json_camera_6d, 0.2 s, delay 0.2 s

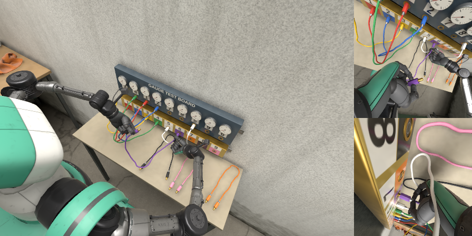R -21 115 1041, -63 -62 46, -7 64 77, 0, tips 17 39 106, 19 55 107, 7 44 64, -9 41 57, -21 41 52. L -191 78 820, 59 80 1, 7 -4 -100, 3, tips 18 -34 106, 18 -60 107, 7 -45 63, -10 -43 56, -22 -42 51. Base. Camera 967, 8 -63 -77
{"right": {"position": [-0.021, 0.115, 1.041], "rotation": [0.771, -0.452, 0.449, -0.071, 0.639, 0.766], "gripper": 0.000, "thumb": [0.017, 0.039, 0.106], "index": [0.019, 0.055, 0.107], "middle": [0.007, 0.044, 0.064], "ring": [-0.009, 0.041, 0.057], "little": [-0.021, 0.041, 0.052]}, "left": {"position": [-0.191, 0.078, 0.820], "rotation": [0.801, -0.593, 0.079, 0.071, -0.036, -0.997], "gripper": 0.003, "thumb": [0.018, -0.034, 0.106], "index": [0.018, -0.060, 0.107], "middle": [0.007, -0.045, 0.063], "ring": [-0.010, -0.043, 0.056], "little": [-0.022, -0.042, 0.051]}, "base": [0.000, 0.000, 0.000]}

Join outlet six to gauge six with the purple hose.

{"right": {"position": [-0.014, 0.104, 1.045], "rotation": [0.772, -0.452, 0.447, -0.071, 0.638, 0.767], "gripper": 0.000, "thumb": [0.022, 0.063, 0.087], "index": [0.024, 0.031, 0.089], "middle": [0.007, 0.044, 0.062], "ring": [-0.011, 0.042, 0.056], "little": [-0.021, 0.041, 0.051]}, "left": {"position": [-0.191, 0.077, 0.820], "rotation": [0.801, -0.593, 0.079, 0.072, -0.036, -0.997], "gripper": 0.000, "thumb": [0.019, -0.045, 0.100], "index": [0.020, -0.049, 0.100], "middle": [0.007, -0.045, 0.063], "ring": [-0.010, -0.044, 0.055], "little": [-0.022, -0.042, 0.051]}, "base": [0.000, 0.000, 0.000]}
